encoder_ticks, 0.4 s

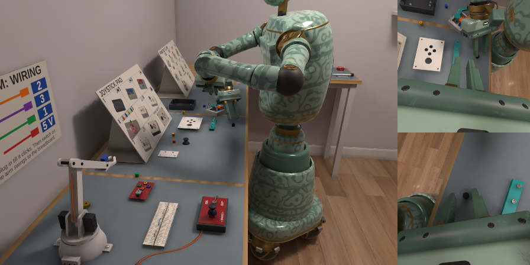R joints 78 6 -97 104 -120 59 -32, 298 157 844, -23 56 -80, 92 39 1, 30. L joints 64 76 -54 115 -83 91 -96, 390 248 989, -14 -69 -71, -98 20 0, 12. Torso joints 282. Base. Camera 416 1451 1372, 3 -90 -43, -100 -3 -1
2932,2118,941,3232,686,2716,1679,30,2776,2912,1436,3361,1109,3082,960,12,282,0,0,2048

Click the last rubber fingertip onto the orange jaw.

2906,2100,925,3197,671,2695,1673,30,2776,2912,1436,3361,1110,3081,960,12,282,0,0,2048
